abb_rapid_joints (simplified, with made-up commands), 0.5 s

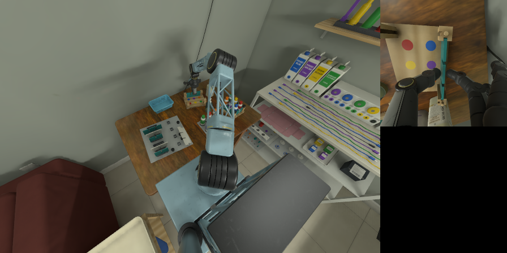R joints 43 68 26 65 -30 47 7, 829 -439 82, 11 -4 -99, 93 -35 12, 11, tips 0 -18 175, 30 110 168, 0 16 177, -30 108 169. Torso joints 568. Camera 0 163 948, 47 -32 -82, -56 -83 0
MoveAbsJ [43.0,67.8,25.5,64.6,-30.4,46.8,6.9], v10, fine, tool0;
g_MoveTo 11.2;
Set_thumb [0.0,-18.3,174.7];
Set_index [30.3,110.2,168.1];
Set_middle [0.0,16.2,177.2];
Set_ring [-30.3,108.1,168.9];
Set_torso [568.4];

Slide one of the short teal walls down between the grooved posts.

MoveAbsJ [43.2,60.5,25.1,75.5,-29.9,43.3,9.7], v150, fine, tool0;
g_MoveTo 13.7;
Set_thumb [0.0,-19.5,175.9];
Set_index [30.3,123.9,157.7];
Set_middle [0.0,17.9,178.0];
Set_ring [-30.3,124.4,157.7];
